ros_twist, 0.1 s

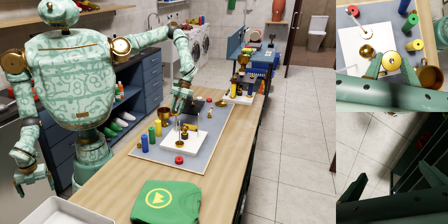R 374 -235 806, 0 0 -100, 0 100 0, 110. L 286 449 1025, 18 -40 -90, -91 -41 0, 40. Base. Camera 1295 78 1581, -84 27 -46, 32 95 -3

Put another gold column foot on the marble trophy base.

right_twist: {linear: {x: 0.000, y: 0.000, z: 0.000}, angular: {x: 0.00, y: 0.00, z: 0.00}}
right_gripper: {position: 0.110}
left_twist: {linear: {x: -0.003, y: -0.003, z: -0.150}, angular: {x: 0.00, y: 0.00, z: 0.00}}
left_gripper: {position: 0.030}
cmd_vel: {linear: {x: 0.000, y: 0.000}, angular: {z: 0.00}}
